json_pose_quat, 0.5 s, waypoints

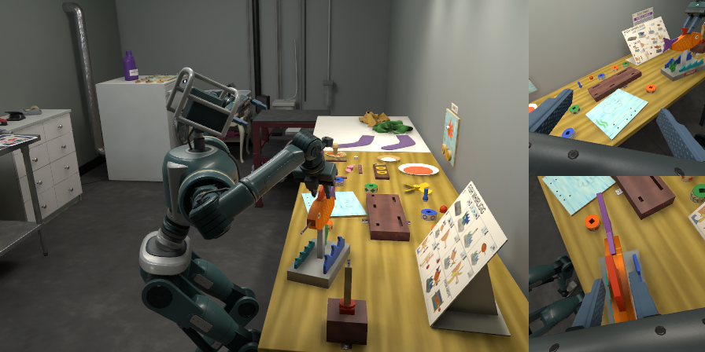R 372 -320 236, 31 49 -82, 85 -53 0, 32. L 253 327 341, 69 -67 -27, -71 -55 -44, 110. Base. Camera 70 -1534 709, 11 94 -32, 99 -12 -3
{"right": {"position": [0.372, -0.320, 0.236], "rotation": [0.145, -0.834, -0.462, -0.265], "gripper": 0.032}, "left": {"position": [0.253, 0.327, 0.341], "rotation": [0.092, 0.648, -0.466, 0.595], "gripper": 0.110}, "base": [0.000, 0.000, 0.000]}

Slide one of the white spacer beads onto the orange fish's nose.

{"right": {"position": [0.377, -0.324, 0.271], "rotation": [0.142, -0.840, -0.451, -0.266]}}
